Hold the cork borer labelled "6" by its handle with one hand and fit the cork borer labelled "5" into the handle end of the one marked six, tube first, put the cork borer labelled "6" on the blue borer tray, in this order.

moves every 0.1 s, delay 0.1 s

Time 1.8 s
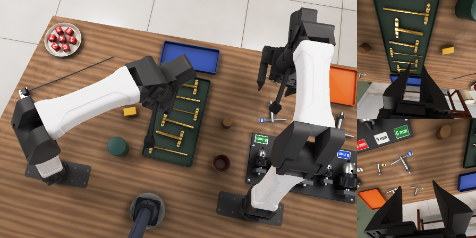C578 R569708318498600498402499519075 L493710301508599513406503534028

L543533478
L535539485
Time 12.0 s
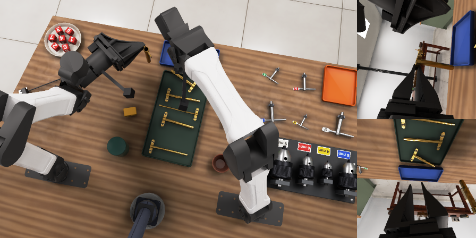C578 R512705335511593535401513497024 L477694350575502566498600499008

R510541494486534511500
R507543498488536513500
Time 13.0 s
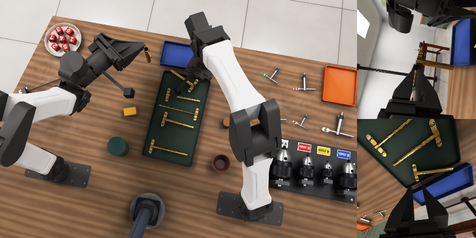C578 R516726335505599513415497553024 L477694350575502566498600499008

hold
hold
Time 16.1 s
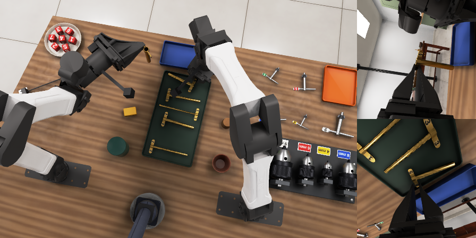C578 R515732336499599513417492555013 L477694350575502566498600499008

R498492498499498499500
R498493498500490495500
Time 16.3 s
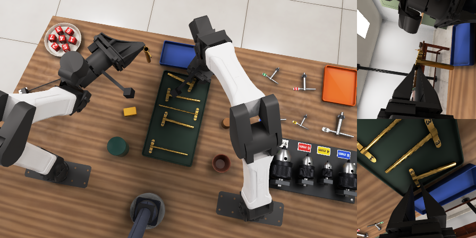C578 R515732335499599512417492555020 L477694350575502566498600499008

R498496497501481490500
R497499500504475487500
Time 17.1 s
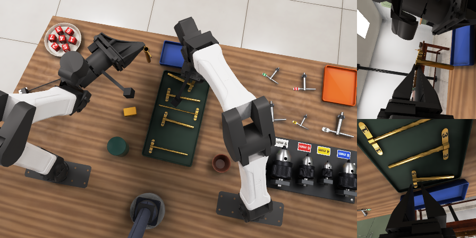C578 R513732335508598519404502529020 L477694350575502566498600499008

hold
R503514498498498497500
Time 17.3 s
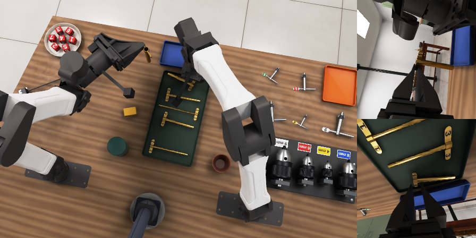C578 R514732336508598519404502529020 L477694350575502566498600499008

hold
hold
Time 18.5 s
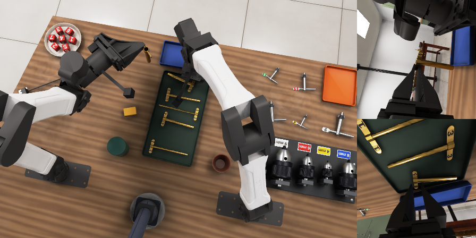C578 R514733336508598519404503528020 L477694350575502566498600499008

hold
hold
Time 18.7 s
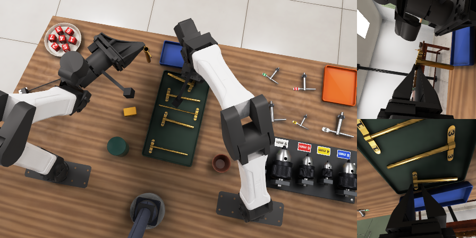C578 R514734336508598519404503528020 L477694350575502566498600499008

R501511499499499498480
hold
hold
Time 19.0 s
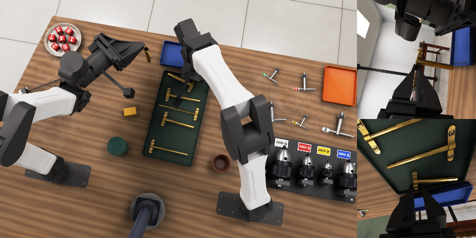C578 R514734336508598519404503528008 L477694350575502566498600499008

hold
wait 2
R502511499499499498510
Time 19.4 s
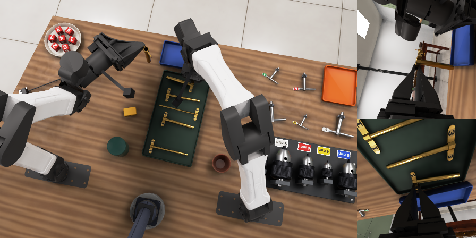C578 R514734336508598519404503528008 L477694350575502566498600499008

R503511500499499498507
R503511501
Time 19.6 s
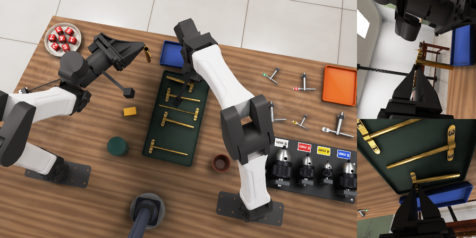C578 R514734336508598519404502528015 L477694350575502566498600499008

R504511501499500498500
R504511501
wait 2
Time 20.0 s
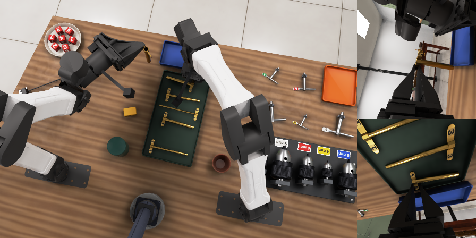C578 R514734336508598520404502528015 L477694350575502566498600499008

hold
hold
R503511500499500498485
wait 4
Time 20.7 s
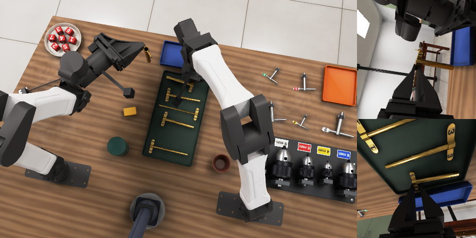C578 R514734336508598520404502528015 L477694350575502566498600499008

hold
hold
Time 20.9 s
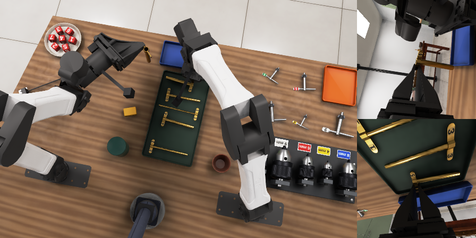C578 R514734337508598520404502528008 L477694350575502566498600499008

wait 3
R500493499500500500500
R497475500502499500500
R496458499503497499500
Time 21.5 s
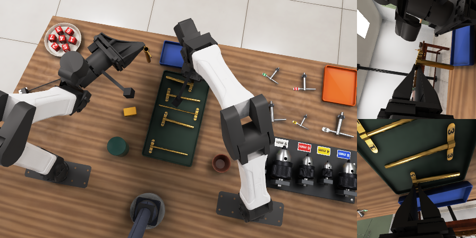C578 R514734336508598520404502528008 L477694350575502566498600499008

R495440500506494497500
R495425501512487492500
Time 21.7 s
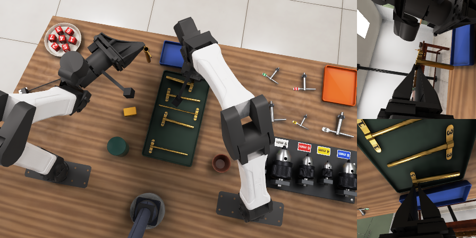C578 R513727337509597521404503527008 L477694350575502566498600499008

R495415498518480487500
R494410499523474483500
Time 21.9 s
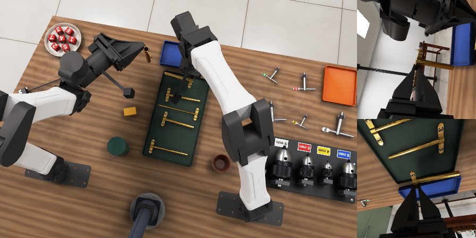C578 R512720337510596527402504521008 L477694350575502566498600499008

R494411501527471481500
R498418502527470479500
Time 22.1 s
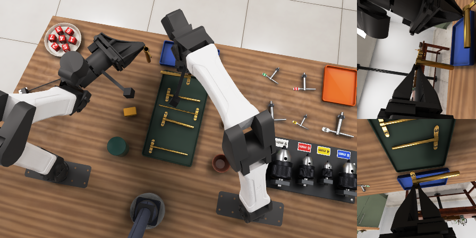C578 R509706336512590542401511506008 L477694350575502566498600499008

R503427501526470476500
R504434501526471475500
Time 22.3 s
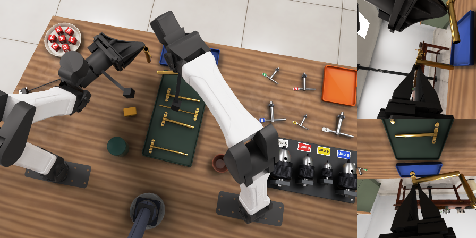C578 R508696336513583554402519494008 L477694350575502566498600499008

R503440500526471474500
R501445501526470474500
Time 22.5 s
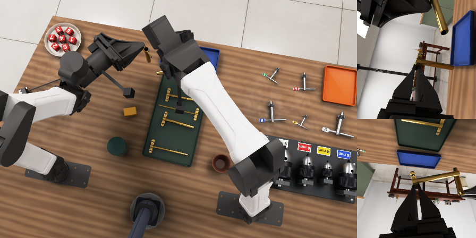C578 R508689334514576564406531483008 L477694350575502566498600499008

R498447503528470475500
R496449506529470477500
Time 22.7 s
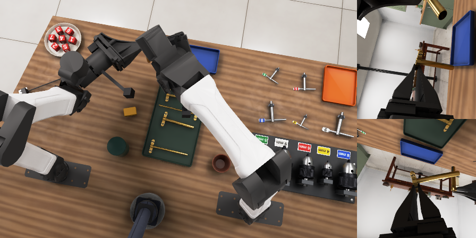C578 R507684333511568573414543473008 L477694350575502566498600499008

R495450506530470478500 L500500499
R491453507531469479500 L503499494500502500500
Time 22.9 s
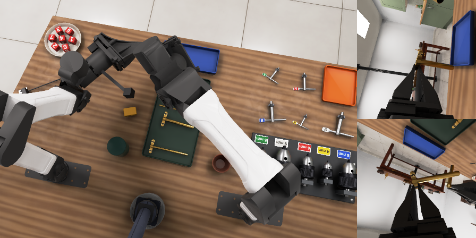C578 R507681333508561579420551468008 L477694350575502566498600499008

R488456507531467479500 L507498487501503499500
R486458507531467480500 L515496479501506498500
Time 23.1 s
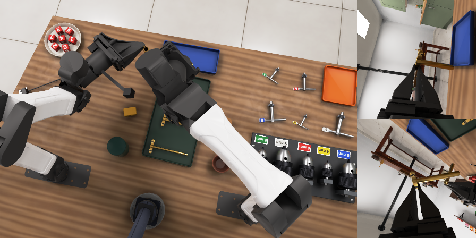C578 R506676332499549587434565462008 L478694349575503566498600499008

R485459506532467480500 L523494471501509498500
R485459506532467480500 L530493465502511497500
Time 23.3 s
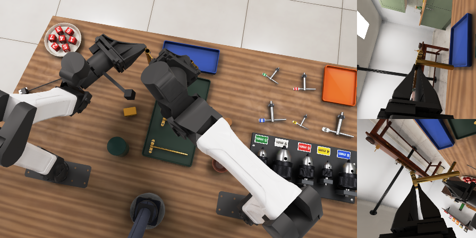C578 R506675332493542590443573462008 L480695346578503563497600498008

R485459504533467480500 L534491463502512497500
R483458502533466481500 L535494463501512497500
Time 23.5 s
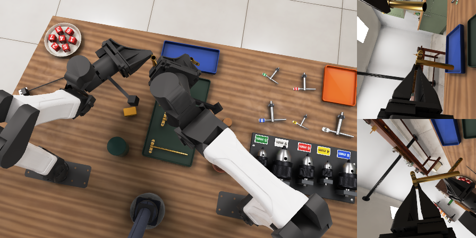C578 R505672333481531593459584464008 L487695340583503556497600498008

R482458499533466481500 L534497466500511497500
R478459496533465481500 L528496473500508497500
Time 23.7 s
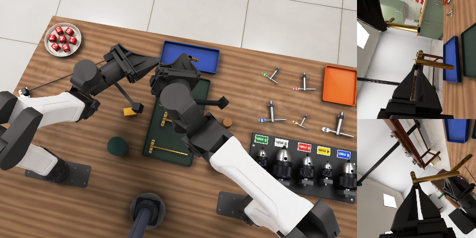C578 R503670332472524593469589467008 L491695335586503552498600498008

R476462492533466481500 L520495483501505497500
R469468485531468482500 L513496492
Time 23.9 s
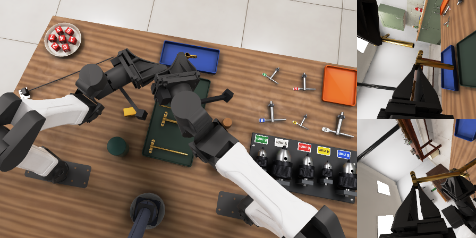C578 R501666332458515590484596477008 L495695331588502547498600498008

R462475479528470484500 L507495499501500498500
R462481478523474486500 L504495502
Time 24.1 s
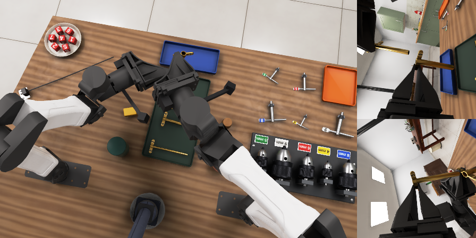C578 R497665330450511586492598483008 L496695330588502547498600498008

R466486481519479489500
R474487484
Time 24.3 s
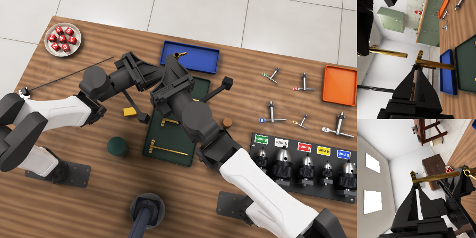C578 R492664327440507580501600492008 L496695330588502547498600498008

R484489489511490497500
hold
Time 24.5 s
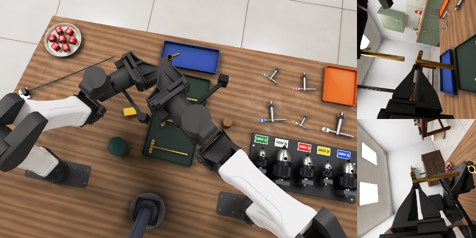C578 R490663326437505578504600496008 L496695330588502547498600498008

R495493495
hold
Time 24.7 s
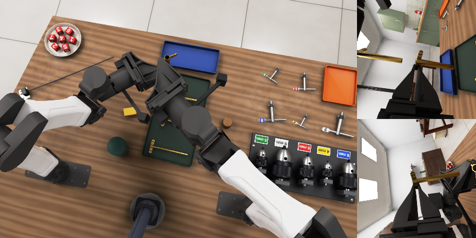C578 R489663326436504577504600497008 L496695330588502547498600498008

hold
hold
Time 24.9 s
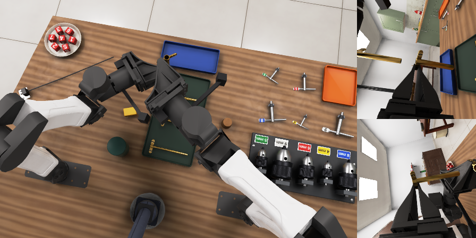C578 R489663326436504577504600498008 L496695330588502547498600498008

hold
R500509496499499499500 L498496498498500497500
R502519496497499497500 L495497493495500497500
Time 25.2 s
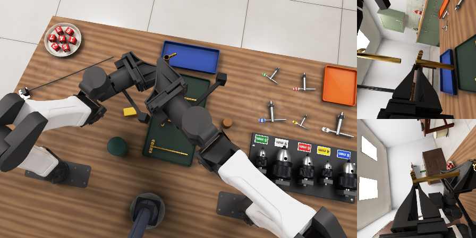C578 R489663326436504577504600498008 L496695330588502547499600498008

R503523495496499497500 L494497492494500497500
R503521496496499497500 L494497492494500497500
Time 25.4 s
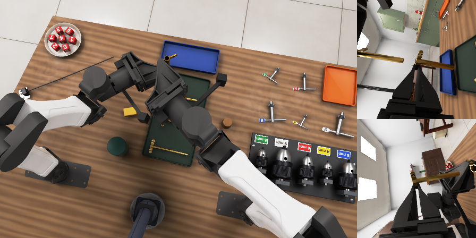C578 R490666325436507577506600496008 L495695330588503547499600495008

R502513496
hold
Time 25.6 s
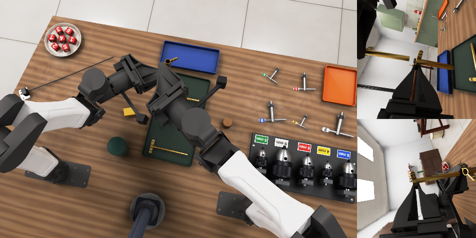C578 R490668325437508577507600495008 L494695329588503547500600493008

hold
L498496497
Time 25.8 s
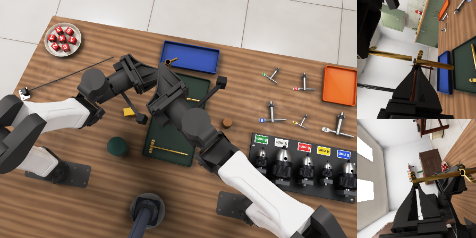C578 R490668325437509577507600495008 L494695329588503547500600492008

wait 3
R499504499498500501500
R498505500
R498507501497500501500
R497509502
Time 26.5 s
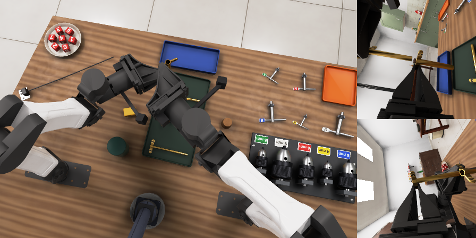C578 R490669325437509577506600494008 L494695329588503547500600492008

R496512503496500499500
R496515503
